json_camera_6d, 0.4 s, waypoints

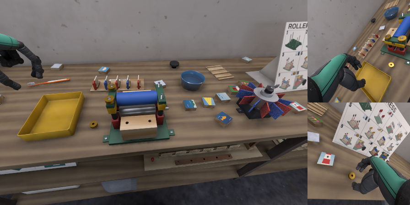R 716 12 481, -2 70 71, 17 -70 69, 41, tips 15 19 124, 24 75 125, 6 75 125, -10 40 67, -21 40 59. L -330 -62 327, -3 71 71, -31 66 -68, 37, tips 15 -20 124, 24 -72 125, 6 -73 125, -10 -40 66, -22 -39 60. Base. Head -7 36. Camera 393, 2 -70 -71
{"right": {"position": [0.716, 0.012, 0.481], "rotation": [-0.984, -0.139, 0.108, 0.175, -0.700, 0.692], "gripper": 0.041, "thumb": [0.015, 0.019, 0.124], "index": [0.024, 0.075, 0.125], "middle": [0.006, 0.075, 0.125], "ring": [-0.010, 0.040, 0.067], "little": [-0.021, 0.040, 0.059]}, "left": {"position": [-0.330, -0.062, 0.327], "rotation": [0.949, 0.244, -0.198, -0.312, 0.665, -0.679], "gripper": 0.037, "thumb": [0.015, -0.020, 0.124], "index": [0.024, -0.072, 0.125], "middle": [0.006, -0.073, 0.125], "ring": [-0.010, -0.040, 0.066], "little": [-0.022, -0.039, 0.060]}, "base": [0.000, 0.000, 0.000], "head": [-0.121, 0.621]}

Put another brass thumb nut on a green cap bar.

{"right": {"position": [0.713, 0.033, 0.515], "rotation": [-0.984, -0.138, 0.109, 0.175, -0.700, 0.692], "gripper": 0.041, "thumb": [0.015, 0.018, 0.124], "index": [0.024, 0.075, 0.125], "middle": [0.006, 0.076, 0.125], "ring": [-0.010, 0.040, 0.067], "little": [-0.021, 0.040, 0.059]}, "left": {"position": [-0.330, -0.062, 0.327], "rotation": [0.949, 0.245, -0.198, -0.313, 0.664, -0.679], "gripper": 0.037, "thumb": [0.016, -0.020, 0.124], "index": [0.024, -0.072, 0.125], "middle": [0.006, -0.073, 0.125], "ring": [-0.010, -0.040, 0.066], "little": [-0.021, -0.039, 0.060]}, "base": [0.000, 0.000, 0.000], "head": [-0.123, 0.621]}
